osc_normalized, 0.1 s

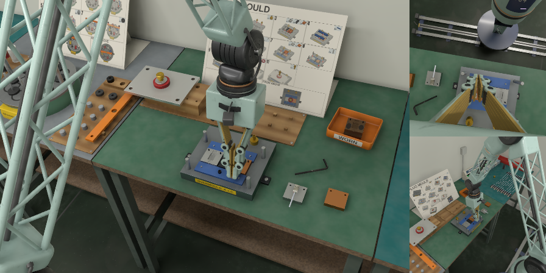R 556 -160 847, -19 -1 -98, -4 100 0, 2. Base. Camera -55 -458 1672, 60 36 -72, 44 -90 -9

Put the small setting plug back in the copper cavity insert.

[-0.001, 0.002, -0.005, 0.000, 0.000, -0.021, 1.00, 0.000, 0.000, 0.000]
